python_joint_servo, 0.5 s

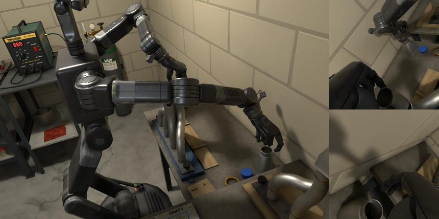R joints 88 29 -125 48 -107 63 -80, 634 -406 143, 0 0 -100, 40 -92 0, 65, tips 15 7 124, 24 87 125, 6 87 125, -10 40 66, -22 39 59. L joints 114 10 -101 112 72 -65 81, 376 -103 353, 0 0 -100, -87 50 0, 20, tips 15 -22 124, 15 -69 125, 6 -45 63, -10 -42 56, -22 -42 50. Torso joints 368. Base. Camera 69 -1062 876, 19 82 -53, 94 -31 -13
right.servo_j([1.544, 0.499, -2.173, 0.843, -1.874, 1.108, -1.390])
right.gripper.move(0.065)
right.move_thumb(0.015, 0.007, 0.124)
right.move_index(0.024, 0.087, 0.125)
right.move_middle(0.006, 0.087, 0.125)
right.move_ring(-0.010, 0.040, 0.066)
right.move_little(-0.022, 0.039, 0.059)
left.servo_j([1.989, 0.170, -1.758, 1.959, 1.252, -1.141, 1.415])
left.gripper.move(0.020)
left.move_thumb(0.015, -0.022, 0.124)
left.move_index(0.015, -0.069, 0.125)
left.move_middle(0.006, -0.045, 0.063)
left.move_ring(-0.010, -0.042, 0.056)
left.move_little(-0.022, -0.042, 0.050)
torso.move(0.368)
base.move(0.000, 0.000, 0.000)

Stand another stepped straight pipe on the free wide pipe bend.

right.gripper.move(0.066)
right.move_little(-0.021, 0.039, 0.059)
left.servo_j([1.977, 0.168, -1.770, 1.978, 1.232, -1.146, 1.435])
left.gripper.move(0.004)
left.move_thumb(0.017, -0.043, 0.119)
left.move_index(0.018, -0.049, 0.119)
left.move_middle(0.007, -0.045, 0.063)
left.move_little(-0.021, -0.042, 0.050)
